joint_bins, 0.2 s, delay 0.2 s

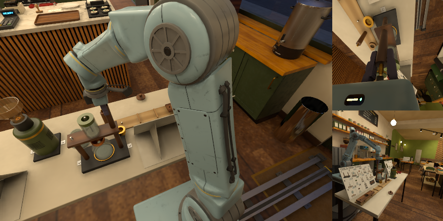R joints -13 15 18 107 -24 69 -72, 445 207 277, 0 1 -100, -100 6 0, 20. Torso joints 459. Base. Camera 13 154 697, 62 -26 -74, -38 -92 0

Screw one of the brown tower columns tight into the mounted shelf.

116 130 115 125 131 128 205 0 128 128 128 128
